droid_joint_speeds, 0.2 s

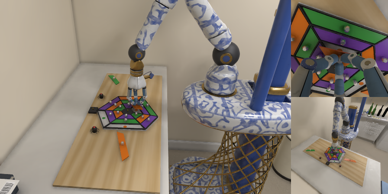R joints 11 32 16 122 -19 28 -83, 445 22 62, 1 -1 -100, -23 97 -1, 8, tips 0 -12 146, 11 6 146, -10 5 146. Torso joints 533. Base. Camera 348 993 675, 5 -86 -51, -100 -7 2

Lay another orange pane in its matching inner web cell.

[-0.08, 0.11, -0.10, 0.00, -0.02, -0.12, 0.15, 1.00, 0.000, 0.000, 0.000, 0.000, 0.000, 0.000, 0.000, 0.000, 0.000, 0.000, 0.000, 0.000, 0.00]
